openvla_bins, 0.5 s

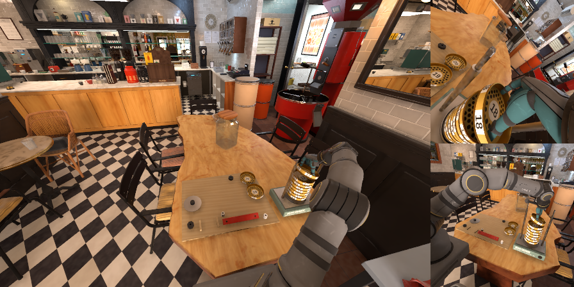R 457 130 740, 0 83 56, -5 -56 83, 51, tips 4 -7 103, 16 78 106, 5 37 62. Base. Camera 788, 0 -83 -56

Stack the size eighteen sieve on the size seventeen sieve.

125 132 132 143 150 96 255 128 128 128 128 128 128 128 128 128 128 128 128
